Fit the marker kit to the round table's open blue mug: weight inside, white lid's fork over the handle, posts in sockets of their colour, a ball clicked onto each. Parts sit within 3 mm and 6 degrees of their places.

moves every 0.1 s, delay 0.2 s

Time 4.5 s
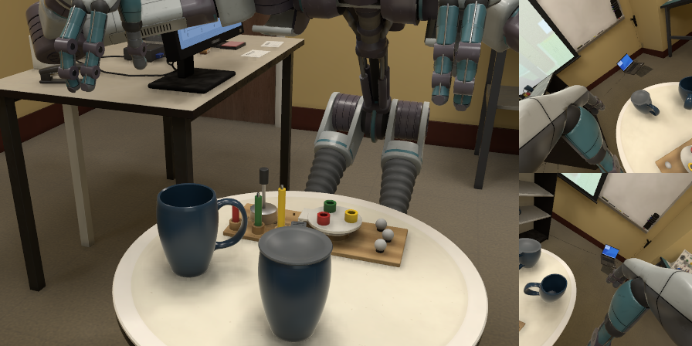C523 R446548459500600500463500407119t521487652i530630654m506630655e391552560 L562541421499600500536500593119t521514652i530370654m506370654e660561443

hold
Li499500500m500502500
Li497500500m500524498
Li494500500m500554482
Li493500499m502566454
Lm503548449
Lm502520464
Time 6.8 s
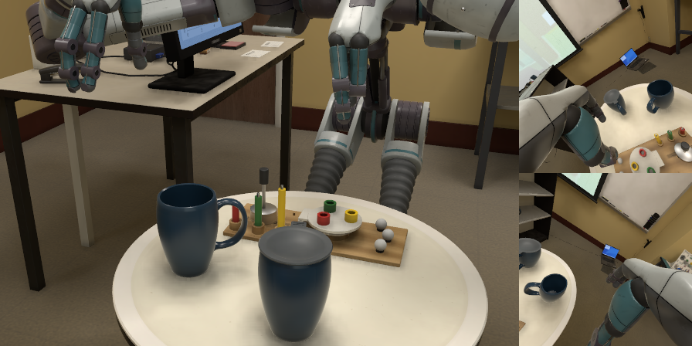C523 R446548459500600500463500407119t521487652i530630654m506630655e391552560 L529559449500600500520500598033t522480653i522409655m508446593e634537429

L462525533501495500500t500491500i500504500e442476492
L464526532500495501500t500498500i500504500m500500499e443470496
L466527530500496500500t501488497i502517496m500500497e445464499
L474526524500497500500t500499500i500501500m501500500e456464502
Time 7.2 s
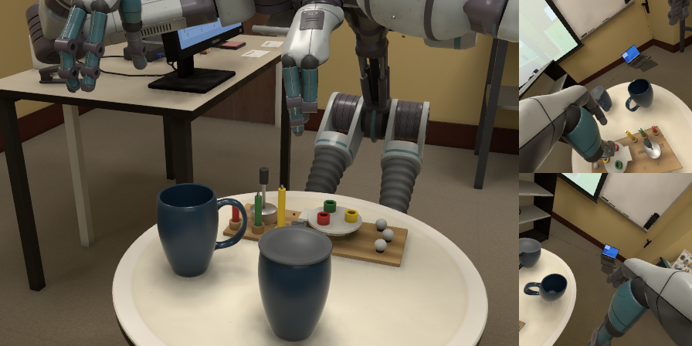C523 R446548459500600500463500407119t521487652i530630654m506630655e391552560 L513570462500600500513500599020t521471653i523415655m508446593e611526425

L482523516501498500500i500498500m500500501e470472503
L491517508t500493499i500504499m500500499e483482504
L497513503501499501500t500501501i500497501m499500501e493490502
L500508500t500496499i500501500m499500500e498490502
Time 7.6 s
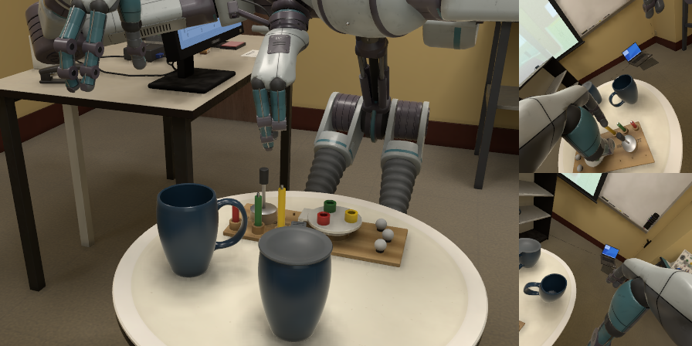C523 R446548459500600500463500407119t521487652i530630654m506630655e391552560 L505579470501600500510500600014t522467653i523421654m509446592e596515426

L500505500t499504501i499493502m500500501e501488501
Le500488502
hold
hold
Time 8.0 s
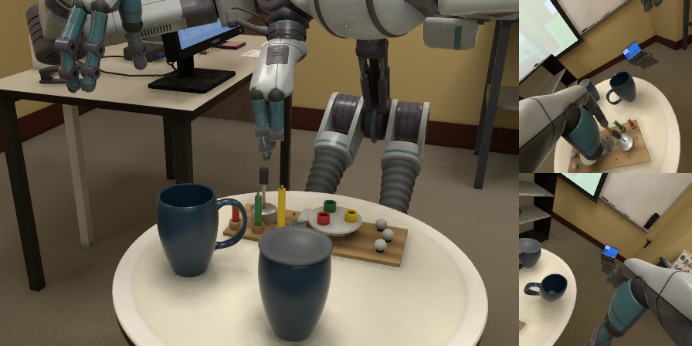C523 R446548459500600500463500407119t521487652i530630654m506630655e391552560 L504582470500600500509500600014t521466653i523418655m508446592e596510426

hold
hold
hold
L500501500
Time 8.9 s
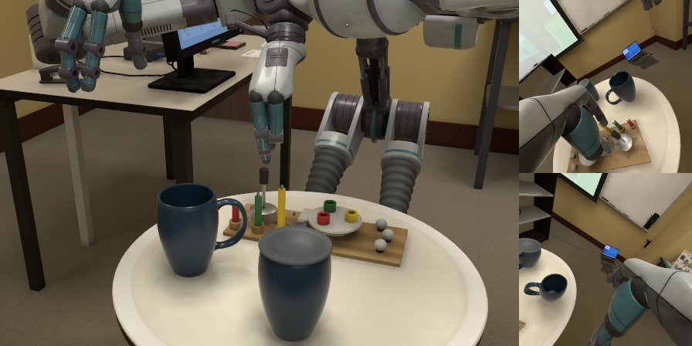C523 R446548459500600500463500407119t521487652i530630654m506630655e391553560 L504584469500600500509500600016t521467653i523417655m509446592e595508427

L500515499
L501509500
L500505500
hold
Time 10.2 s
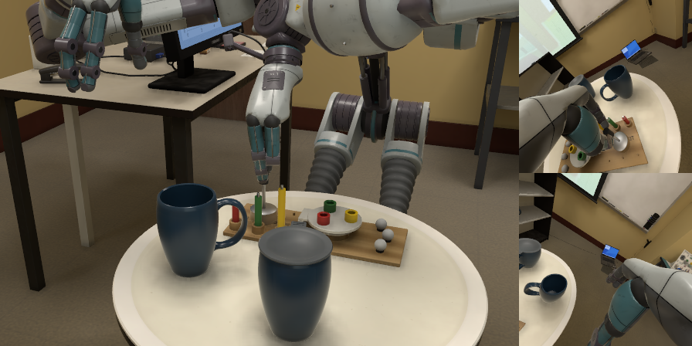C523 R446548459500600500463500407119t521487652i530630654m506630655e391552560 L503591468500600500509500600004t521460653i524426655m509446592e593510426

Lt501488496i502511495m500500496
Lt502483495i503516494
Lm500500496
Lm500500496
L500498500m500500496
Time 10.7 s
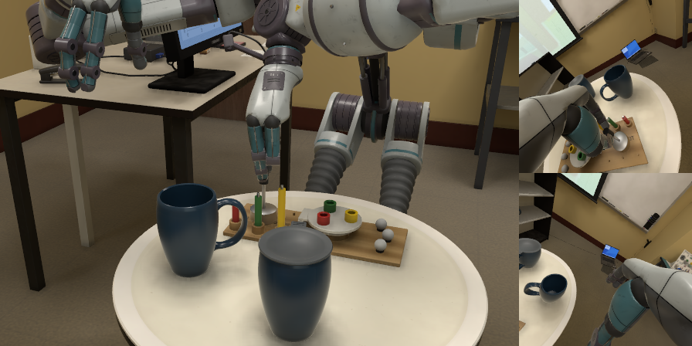C523 R446548459500600500463500407119t521487652i530630654m506630655e391552560 L503592468500600500509500600001t522458652i525428654m509446589e593510426

L500497500m500500496
L500492500m500500496
L500486500e500488503
L499473500m500500496e500464508
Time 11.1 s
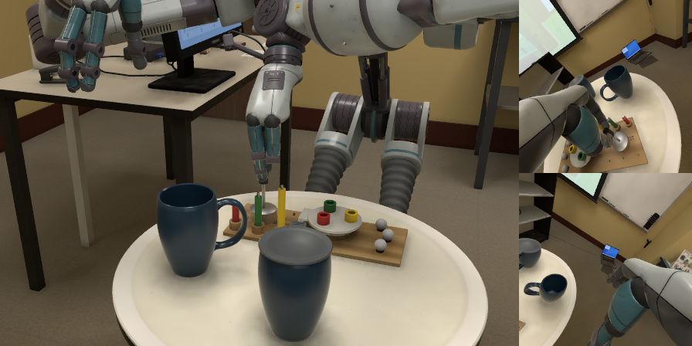C523 R446548459500600500463500407119t521487652i530630654m506630655e391552560 L503591468500600500509500600001t522458652i525427654m509445584e594510426

L499460499e505453510
L498449497500501499500e511455510
L497445495500501499500m500499499e513465509
L495444493e514470508
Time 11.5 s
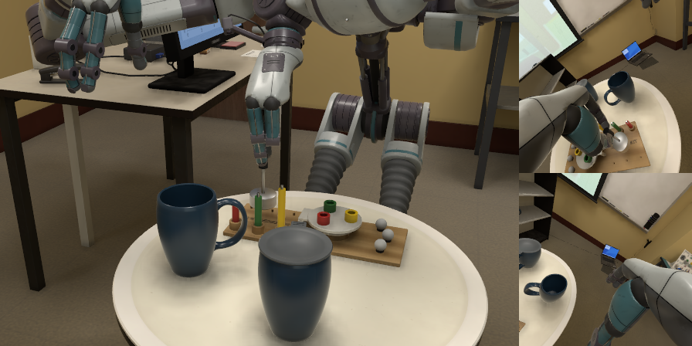C523 R446548459501600500463500407119t521487652i530630654m506630655e391552560 L503579468500600500509500600001t522458652i525427654m509445580e596495429

L493444491500501500500e514471509
L491446489500502500500e514473509
L488446486500503500500e512476509
L486448483500503500500e510478509
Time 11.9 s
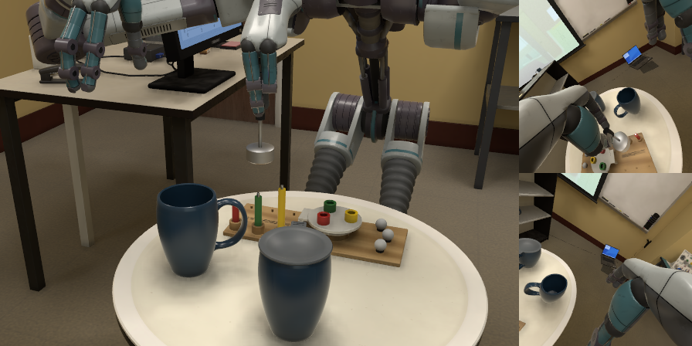C523 R446548459500600500463500407119t521487652i530630654m506630655e391552560 L501557465500600500511500599002t522458652i525427654m509444579e601483433

L484450479500503500500e507482508
L480454475500504500500e502493503
L476459471500505500500e497500500
L472471465500506501500e494505498
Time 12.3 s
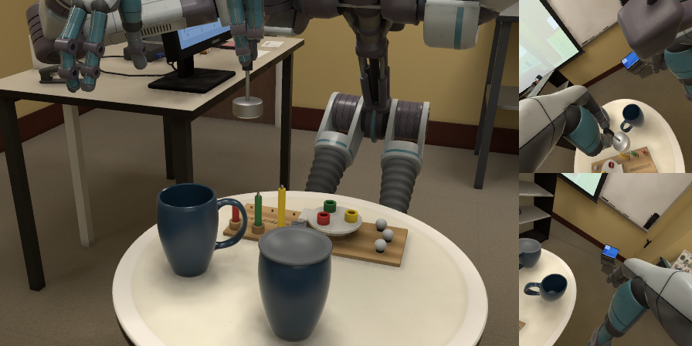C523 R446548459500600500463500407119t521487652i530630654m506630655e391552560 L495536457501600500516500599002t522458652i525427654m509444579e604476436

L470484462500506501500e491506498
L471505463500506501500e490513495
L473523467500506501500e490520492
L479540474500505501500e492526490
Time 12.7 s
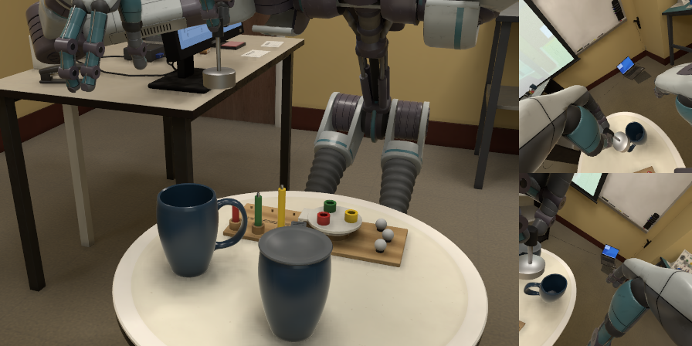C523 R446548459500600500463500407119t521487652i530630654m506630655e391552560 L484526443501600501523499597002t521458652i525427654m509444579e600479435

L485549481499503501500e494527490
L491552488499502501500e495527491
L495549494e497525492
L498540498e498520494
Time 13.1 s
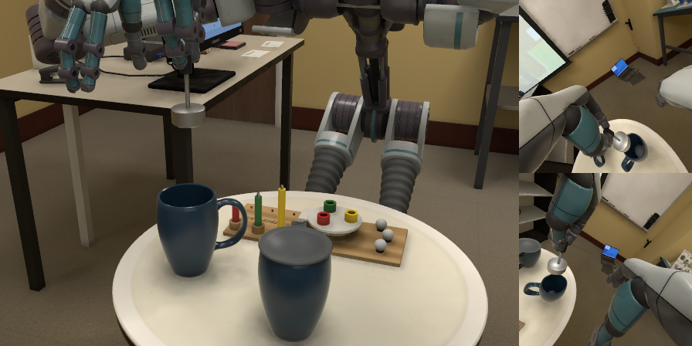C523 R446548459500600500463500407119t521487652i530630654m506630655e391552560 L476542433501600501529499596002t521458652i525427654m509444579e597489431

L499530500e499517495
L500519500e499511497
L500512501e501506498
L500506501e502502499
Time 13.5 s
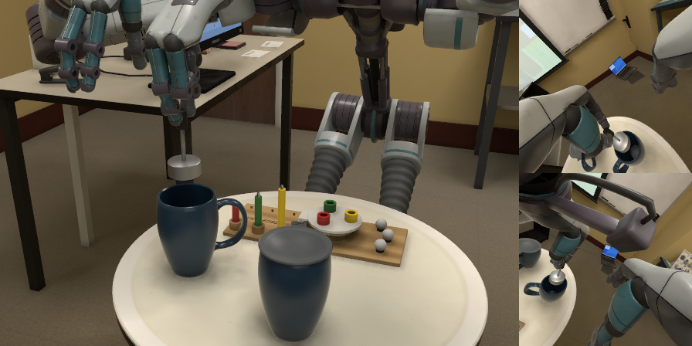C523 R446548459500600500463500407119t521487652i530630654m506630655e391552560 L475557431501600501530499595002t521458652i525427654m509444579e596496429

L501503501
hold
L500499500
hold
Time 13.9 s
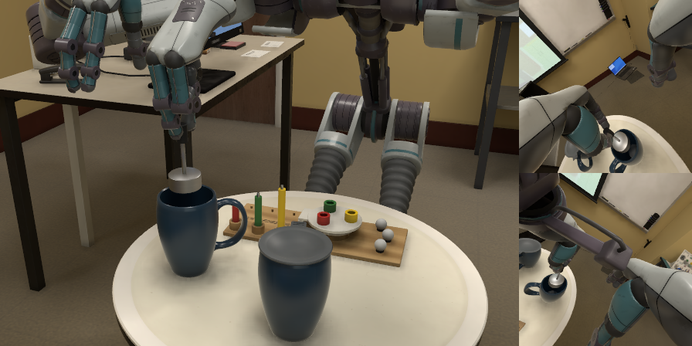C523 R446548459500600500463500407119t521487652i530630654m506630655e391553560 L475560432500600501530499595002t521458652i525427654m509444579e596497429

hold
hold
L501504500500500501500
L502509500499500501500
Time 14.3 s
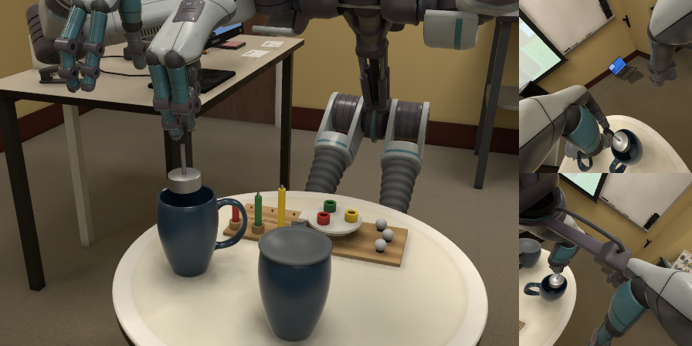C523 R446548459500600500463500407119t521487652i530630654m506630655e391553560 L475560432500600501530499595002t521458652i525427654m509444579e596497429

L502519500t503485496
L501527500499500501500e500512497
L501536501e499517496
L500538501e499519496
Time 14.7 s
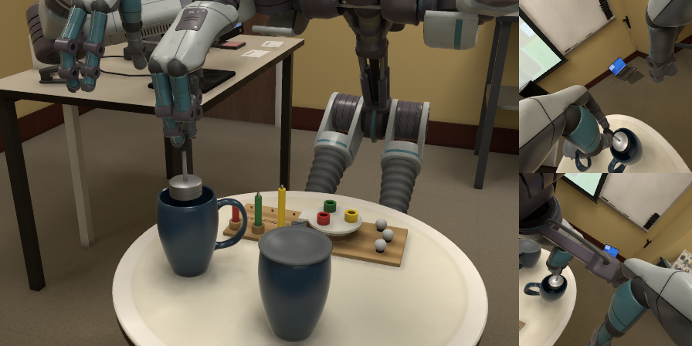C523 R446548459500600500463500407119t521487652i530630654m506630655e391552560 L476565431500600500530501596002t522458653i525427654m509444579e596501428

L500539501e497522496
L500534500e497520497
L500527501e497515498
L500519501e497511499
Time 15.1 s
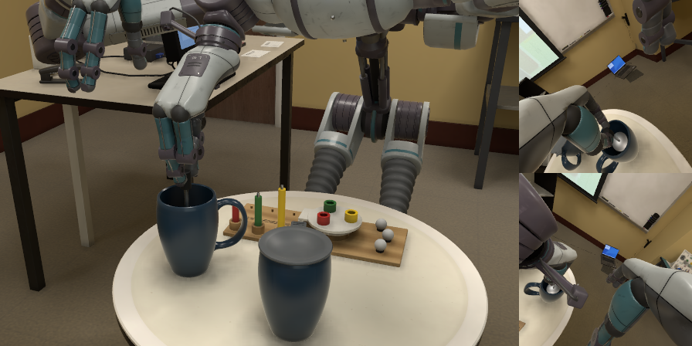C523 R446548459500600500463500407119t521487652i530630654m506630655e391552560 L476581431499600499530501595002t522457653i525427655m509444579e595509426

L501513500e500507499
L501509500e501506499
L500505500e499501500
Le499501500
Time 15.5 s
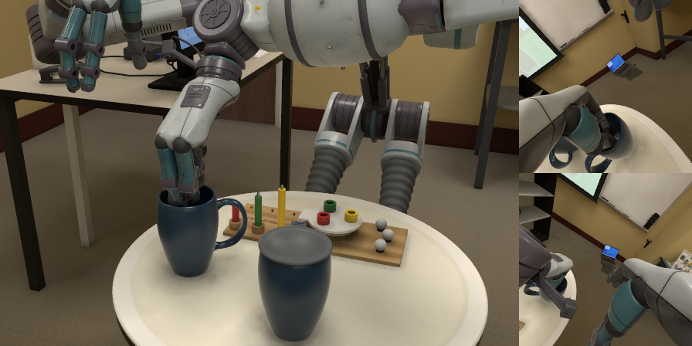C523 R446548459500600500463500407119t521487652i530630654m506630655e391552560 L476589432499600499530501595002t522457653i525427655m509444579e594513426

L500500500
hold
hold
hold
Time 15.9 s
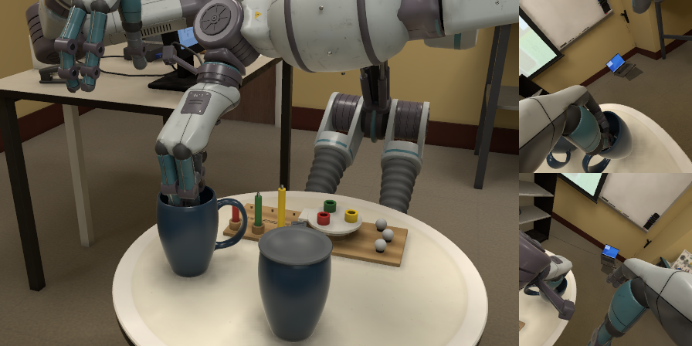C523 R446548459500600500463500407119t521487652i530630654m506630655e391552560 L476590432499600499530501595001t522457653i525427655m509444579e594513426

Lt502490497i501511497
Lt502493498i500507498
Lt502496498i500505498
Lt501498499i500504498
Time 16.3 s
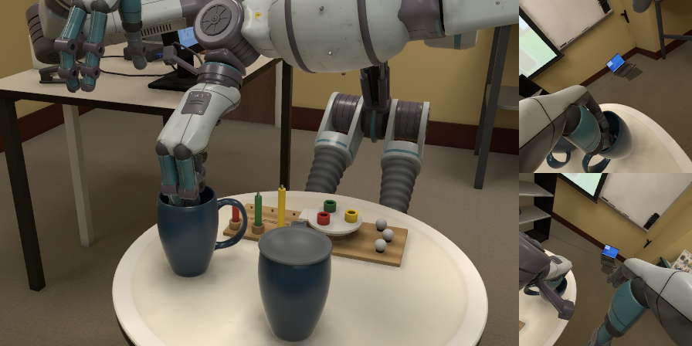C523 R446548459500600500463500407119t521487652i530630654m506630655e391552560 L476590432499600499530501595002t522457653i524427655m509444579e594513426

Lt501499499i500503499m500500502
Li500501500m500501503
Lt499500500m500501505
Lm500501505
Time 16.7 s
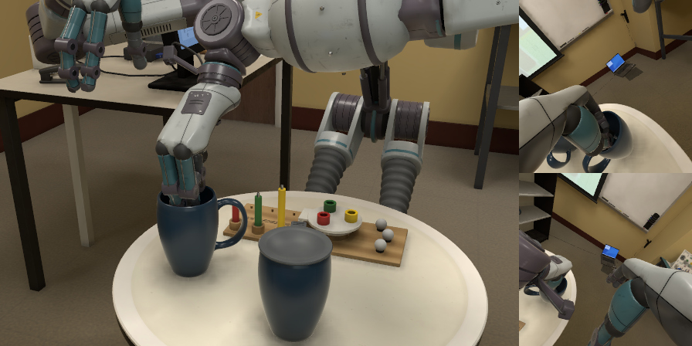C523 R446548459500600500463500407119t521487652i530630654m506630655e391552560 L476590432499600499530501595003t523458652i524426655m509445580e594513426

Lt499501500i500501499m500500504
L500501500m500500501
Lt501500500i500499500m500500497
L500500500m500500497
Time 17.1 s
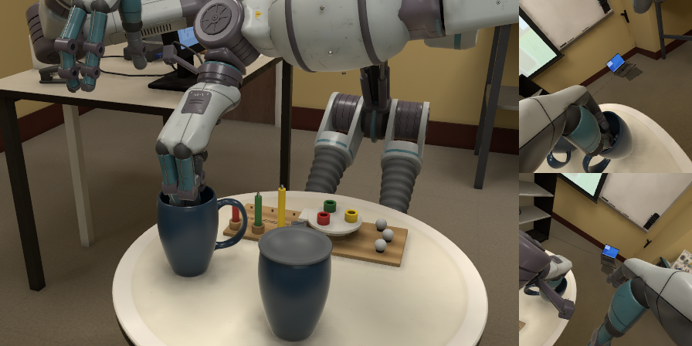C523 R446548459500600500463500407119t521487652i530630654m506630655e391552560 L476590432499600499530501595002t522459653i524427654m509446585e594513426

L500497500
L500490500
L500482500
L500477500i500499500m500500501e501487502
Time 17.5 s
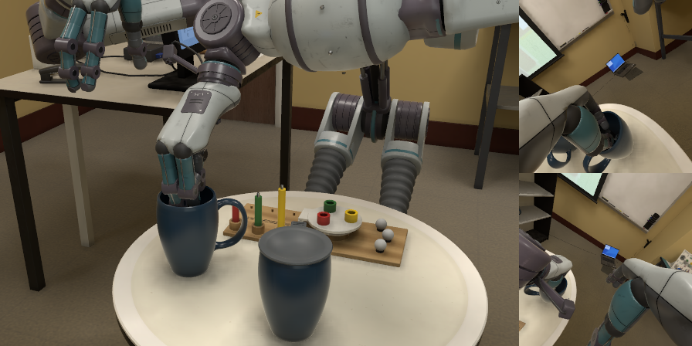C523 R446548459500600500463500407119t521487652i530630654m506630655e391552560 L476589432499600499530501595003t523459653i524426655m509446583e594513426

L500477500t499500500m500500505e502485502
L500481500m500500506e501487502
L500487500m500500506
L499492499m500501504
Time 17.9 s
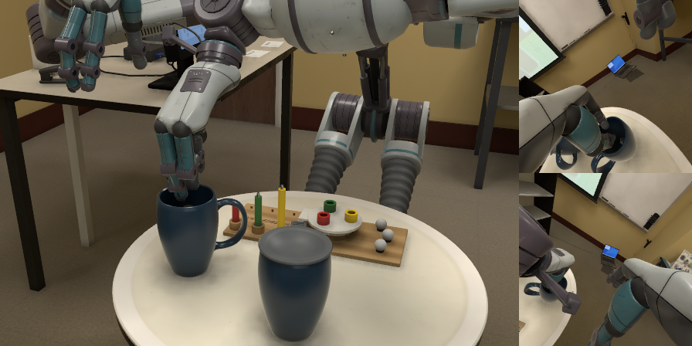C523 R446548459500600500463500407119t521487652i530630654m506630655e391552560 L476580432499600499530501595003t523459653i524425655m509446586e595508427

L500495499m500500503
L500498500t499500500m500500503
hold
hold
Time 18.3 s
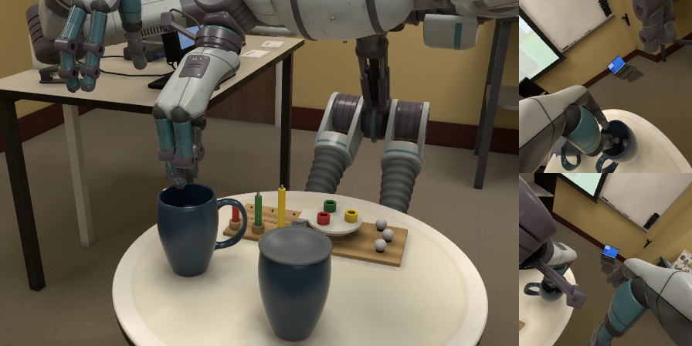C523 R446548459500600500463500407119t521487652i530630654m506630655e391553560 L476577431499600499530501595003t522459653i524425655m509446591e596506427

L500500500
hold
Li500499500
Lt500506502i500492502m499500505
Lt499522504i502475504m499498525
Lt500540502i504463502m498472550
Lt500544498i508461498m500433553
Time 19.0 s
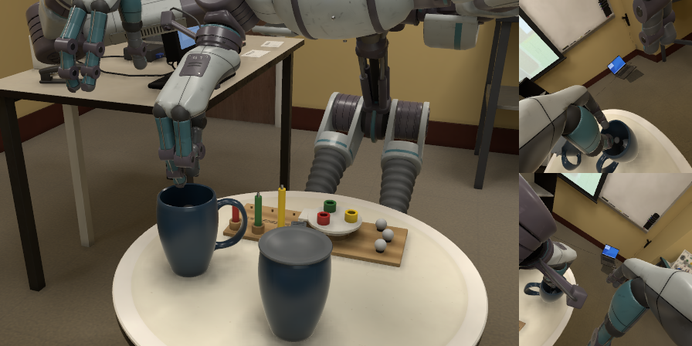C523 R446548459500600500463500407119t521487652i530630654m506630655e391553560 L476577432499600499530501595009t521462654i524420656m508446596e595506427

Lt501534495i508470495m501436533
Lm503454510
Lm502479500
hold
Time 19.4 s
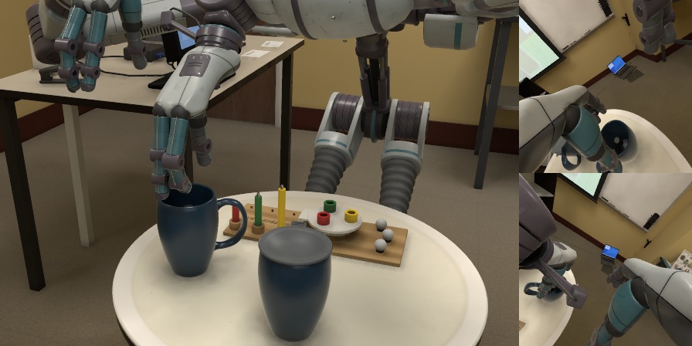C523 R446548459500600500463500407119t521487652i530630654m506630655e391553560 L476577432499600499530501595103t521507654i531378656m507390654e595506427

hold
Lm500499500
hold
hold
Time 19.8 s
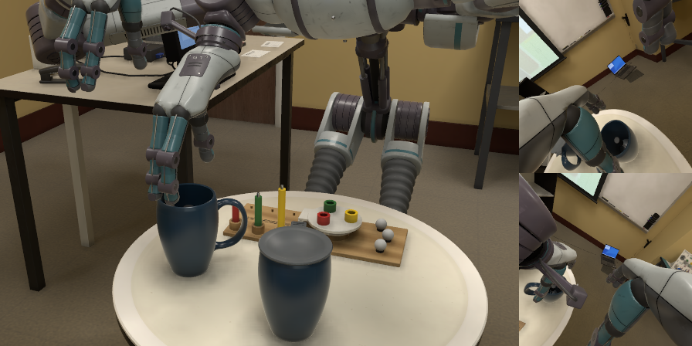C523 R446548459500600500463500407119t521487652i530630654m506630655e391553560 L476577432499600499530501595119t522514652i534371654m509369654e595506427

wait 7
L505501502500498500500t500494502i500503501m500501500
L512502505500496500500t500491502i500507501m500504500
L525504510500492500500t500491501i500508501m500505500
L536506514500487500500m500505500e514500499
L546508519500483499500i500502500m500505500e516499499
L551509521500481499500m500505500e517501499
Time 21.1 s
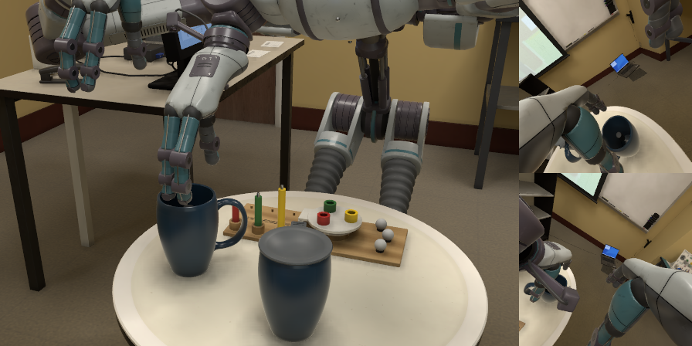C523 R446548459501600500463500407119t521487652i530630654m506630655e391553560 L483578434498600499522501598108t522504654i533378655m509374654e600507426

L553511522500480498500t500499500m500501500e517505498
L555514522501480498500t500501500m500502500e514496501
L554515522501480498500e510476505
L554515522501480498500e509471506
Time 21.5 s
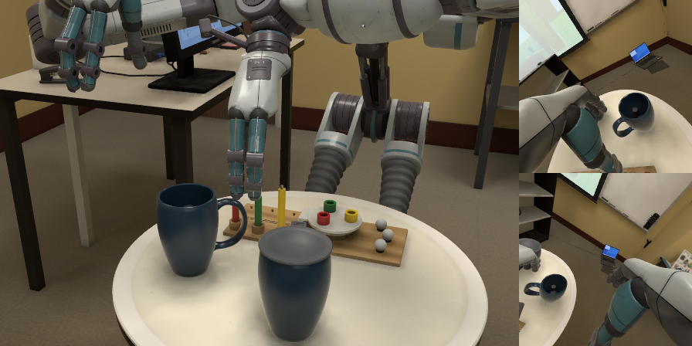C523 R446548459501600500463500407119t521487652i530630654m506630655e391553560 L503582443498600499496501600105t522504653i533380655m509378654e607508426

L551517522501481498500e507477505
L547520520501482498500e503485504
L537522514501486498500e502497501
L525521509501491498500e500507499
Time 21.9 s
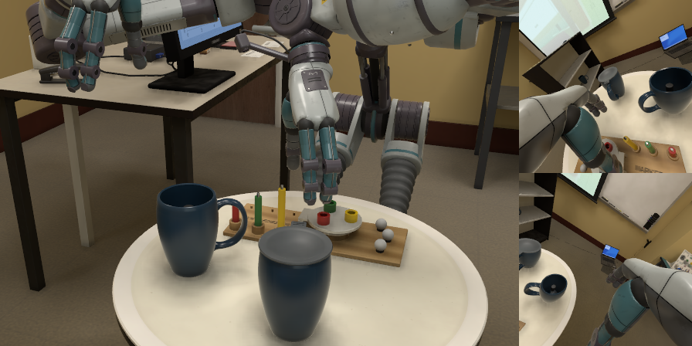C523 R446548459501600499463500407119t521487652i530630654m506630655e391552560 L523589453498600499470500595105t522505653i533380655m509379654e611498428

L512517504e499509498
L505514502500498499500
L501508501
L500504500
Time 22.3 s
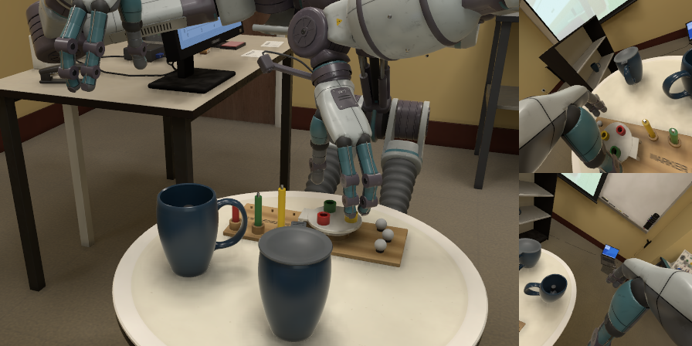C523 R446548459500600500463500407119t521487652i530630654m506630655e391553560 L532597456500600500459500591105t522505653i533380655m509379654e611502428

hold
hold
hold
L499504501
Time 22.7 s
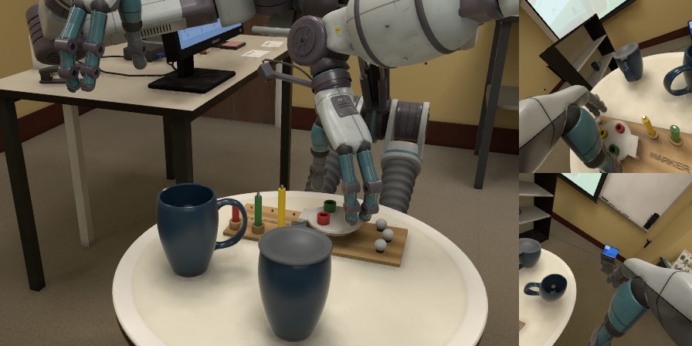C523 R446548459500600500463500407119t521487652i530630654m506630655e391553560 L532599456500600500459500591105t522505653i533380655m509379654e611502427

L499508501
L499515502501500500500
L499519501
L500519501e494510498
